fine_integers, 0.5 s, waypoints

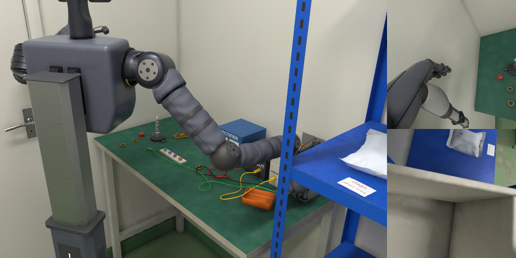R 304 -676 30, 49 11 -86, -71 -53 -47, 0, tips 10 39 104, 18 59 107, 6 45 63, -10 43 56, -22 42 51. L 557 256 404, 0 0 -100, -100 0 0, 96, tips 15 12 123, 21 -106 124, 4 -106 125, -13 -107 122, -28 -104 102. Base. Camera -916 -642 785, 88 27 -39, 29 -96 0
30448,-67638,3047,-24137,12924,-5603,0,981,3897,10389,1840,5854,10684,616,4459,6314,-1005,4301,5588,-2199,4196,5066,55714,25620,40421,22214,-22210,70,9600,1503,1199,12308,2111,-10566,12424,400,-10619,12530,-1255,-10690,12154,-2814,-10437,10222,0,0,0

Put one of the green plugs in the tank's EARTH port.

31713,-68636,3039,-23967,13346,-5480,0,1983,5736,9219,2266,3929,9464,618,4467,6315,-1035,4239,5615,-2145,4151,5098,55642,25677,40460,22212,-22208,60,9600,1501,1197,12309,2112,-10565,12424,400,-10618,12530,-1257,-10691,12154,-2815,-10437,10222,5,0,1
